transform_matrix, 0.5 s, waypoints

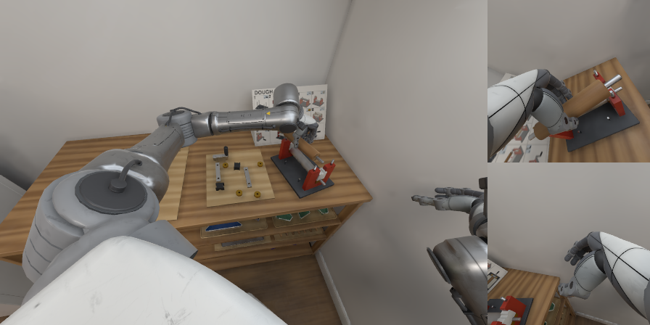R 588 -187 307, 50 50 -71, 70 -71 -1, 50, tips 13 18 134, 25 84 135, 6 84 136, -11 84 132. L 699 179 215, 0 0 -100, -89 46 0, 34, tips 14 -24 134, 25 -75 135, 6 -75 136, -12 -74 132. Base. Head 36 47. Camera 122 47 689, 55 40 -73, 59 -81 0
right matrix: 0.506 0.703 0.500 0.588 0.492 -0.711 0.502 -0.187 0.709 -0.007 -0.706 0.307; gripper: 0.050; thumb: 0.013 0.018 0.134; index: 0.025 0.084 0.135; middle: 0.006 0.084 0.136; ring: -0.011 0.084 0.132
left matrix: -0.460 -0.888 0.002 0.699 -0.888 0.460 -0.004 0.179 0.003 -0.004 -1.000 0.215; gripper: 0.034; thumb: 0.014 -0.024 0.134; index: 0.025 -0.075 0.135; middle: 0.006 -0.075 0.136; ring: -0.012 -0.074 0.132
base: 0.000 0.000 0.000
head: 0.630 0.819

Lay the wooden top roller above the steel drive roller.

right matrix: 0.504 0.704 0.500 0.588 0.492 -0.710 0.503 -0.187 0.709 -0.007 -0.705 0.307; index: 0.025 0.083 0.136
left matrix: -0.513 -0.859 0.001 0.749 -0.859 0.513 -0.002 0.155 0.001 -0.002 -1.000 0.173; gripper: 0.019; thumb: 0.014 -0.053 0.125; index: 0.023 -0.060 0.131; middle: 0.006 -0.065 0.133; ring: -0.012 -0.070 0.130
head: 0.628 0.819
